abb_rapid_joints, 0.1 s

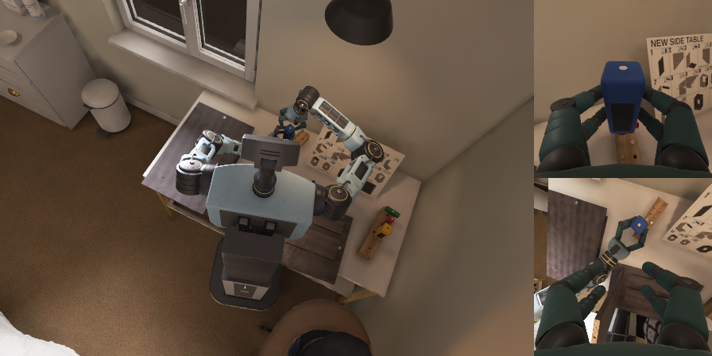R joints 72 32 -66 103 -105 95 -25, 482 -67 1201, 13 17 -98, 2 -99 -17, 50, tips 18 -33 131, 19 33 131, -19 33 131, -19 -34 131. L joints 55 7 -117 54 -69 -33 -118, 574 -80 961, 72 -64 -25, -67 -75 0, 34, tips 19 25 131, 19 -26 130, -19 -26 131, -19 24 131. Torso joints 911. Base. Camera -350 6 2448, 41 -1 -91, 15 -98 8
T_ROB_R: MoveAbsJ [71.9,32.0,-65.7,103.4,-105.0,95.4,-25.1], vmax, fine, tool0;
T_ROB_R: g_MoveTo 49.8;
T_ROB_R: Set_thumb [18.4,-33.1,130.9];
T_ROB_R: Set_index [18.6,33.0,130.9];
T_ROB_R: Set_middle [-18.6,33.2,130.8];
T_ROB_R: Set_ring [-18.6,-33.6,131.1];
T_ROB_L: MoveAbsJ [54.8,6.5,-116.6,53.7,-68.5,-33.5,-117.9], vmax, fine, tool0;
T_ROB_L: g_MoveTo 34.3;
T_ROB_L: Set_thumb [18.8,24.7,130.7];
T_ROB_L: Set_index [18.6,-25.7,130.4];
T_ROB_L: Set_middle [-18.6,-26.0,130.5];
T_ROB_L: Set_ring [-18.6,24.5,130.8];
Set_torso [911.3];
Set_base [0.0,0.0,0.0];

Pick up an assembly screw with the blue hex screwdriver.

T_ROB_R: MoveAbsJ [71.9,32.0,-65.7,103.6,-105.0,95.4,-25.0], vmax, fine, tool0;
T_ROB_R: g_MoveTo 50.2;
T_ROB_R: Set_thumb [18.4,-33.0,130.9];
T_ROB_R: Set_index [18.6,33.6,131.0];
T_ROB_R: Set_middle [-18.6,33.1,130.9];
T_ROB_R: Set_ring [-18.6,-33.5,131.0];
T_ROB_L: MoveAbsJ [55.2,7.3,-116.5,54.8,-67.9,-33.1,-118.6], vmax, fine, tool0;
T_ROB_L: g_MoveTo 19.3;
T_ROB_L: Set_thumb [18.7,-13.0,112.2];
T_ROB_L: Set_index [17.6,27.7,83.7];
T_ROB_L: Set_middle [-19.6,27.8,85.7];
T_ROB_L: Set_ring [-19.6,-28.6,87.4];
Set_base [-0.1,0.1,0.0];
